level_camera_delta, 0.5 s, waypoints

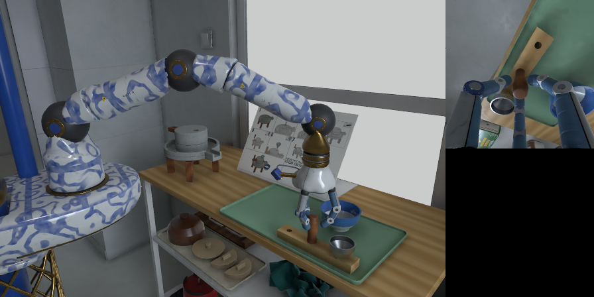R 202 435 714, -1 100 -1, 75 1 67, 32, tips 0 -24 147, 20 12 147, -22 13 146. Base. Camera 521, -1 32 95, 100 4 0

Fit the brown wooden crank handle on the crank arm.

R500500500500500500477t500506499i492495499m506497500
